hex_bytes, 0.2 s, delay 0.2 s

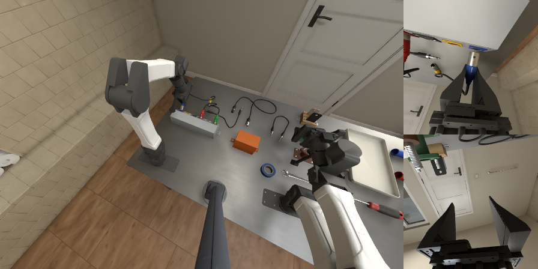R 446 485 311, 26 10 96, -97 4 25, 75. L -103 564 549, 17 93 31, -90 2 43, 18. Camera 630, 0 85 52, 100 0 0

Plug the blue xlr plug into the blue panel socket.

800800800800800800000800800800800800800E3F
